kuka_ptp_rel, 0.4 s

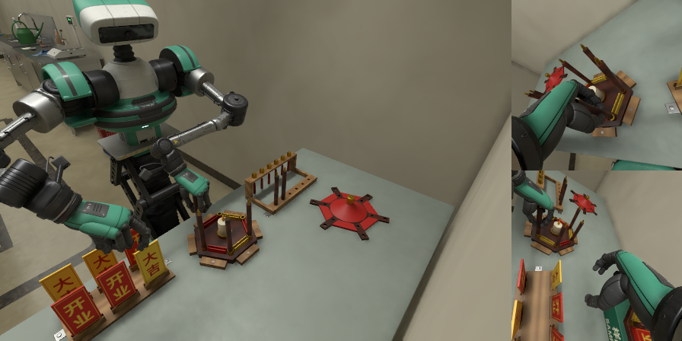R joints 69 61 -55 80 102 -74 -43, 541 -322 240, 0 1 -100, 56 83 1, 52, tips 15 13 124, 24 80 125, 6 81 125, -10 40 66, -22 39 59. L joints 72 8 -91 97 35 -100 107, 434 -72 109, 1 -1 -100, -93 -36 0, 7, tips 15 -34 124, 24 -55 125, 6 -58 125, -10 -43 56, -22 -42 51. Torso joints 349. Base. Camera 1018 -415 689, -57 61 -55, 73 68 -1

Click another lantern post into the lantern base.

R: PTP_REL {A1 0.28, A2 -0.23, A3 0.01, A4 -0.34, A5 -0.06, A6 -0.26, A7 -0.02}
L: PTP_REL {A1 -0.84, A2 -0.33, A3 -2.49, A4 -1.83, A5 -0.88, A6 2.62, A7 1.26}
L: GRIP(0.0)
SET_torso({t1 -1.6})
